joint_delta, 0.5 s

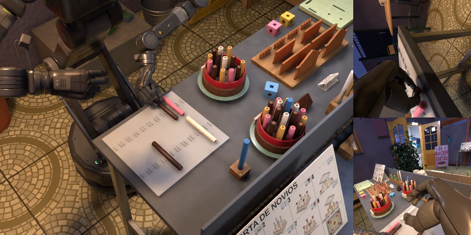R joints 24 64 -4 107 121 -63 5, 411 -248 1157, -15 78 -61, 88 39 28, 24, tips 15 27 124, 23 66 126, 7 66 125, -10 40 66, -21 39 60. L joints 32 30 -83 114 -13 -51 -6, 370 -18 824, 77 8 -63, -7 100 5, 6, tips 15 -29 124, 16 -57 125, 7 -44 72, -10 -40 63, -21 -39 57. Torso joints 354. Base. Camera 1104 -602 1932, -45 42 -79, 68 73 0

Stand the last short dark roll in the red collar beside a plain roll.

Rt500500500i500500500m500499500l500500500 L531518507552551466502494t501494499i501506498m500500494r499499496l500499496 B500500500
